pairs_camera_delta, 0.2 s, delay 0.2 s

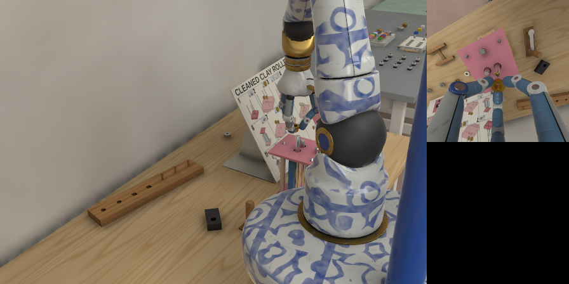R 200 -42 1167, 4 87 48, -100 4 2, 18, tips 0 -17 147, 15 9 146, -15 8 147. Base. Camera 785, -5 -87 -48

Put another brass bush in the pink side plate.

position x=+4 y=+6 z=-4 rotation rx=+0.0 ry=+0.1 rz=-0.1 grip=-15 thumb thumb_x=+0 thumb_y=+7 thumb_z=-3 index index_x=-6 index_y=-4 index_z=-3 middle middle_x=+8 middle_y=-5 middle_z=-4 | base forward=+0 left=+0 turn_left=+0.0
